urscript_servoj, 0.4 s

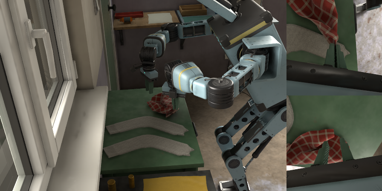R joints 115 7 -89 77 84 -88 44, 542 16 189, 3 0 -100, 44 -90 1, 28. L joints 117 55 -91 123 90 -85 -47, 424 223 200, -3 -7 -100, -91 41 0, 2. Torso joints 373. Base. Camera 568 1636 1058, 0 -87 -49, -100 3 -6
servoj([2.0042, 0.1237, -1.5563, 1.3443, 1.4670, -1.5444, 0.7705]) # right
rq_move(191) # right
servoj([2.0429, 0.9683, -1.5942, 2.1412, 1.5718, -1.4830, -0.8218]) # left
rq_move(250) # left
set_torso([0.373])
set_base([0.000, 0.000, 0.0000])

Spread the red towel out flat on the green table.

servoj([1.9619, -0.0410, -1.5638, 1.1887, 1.4283, -1.5264, 0.8408]) # right
rq_move(252) # left
set_base([0.000, 0.000, 0.0001])
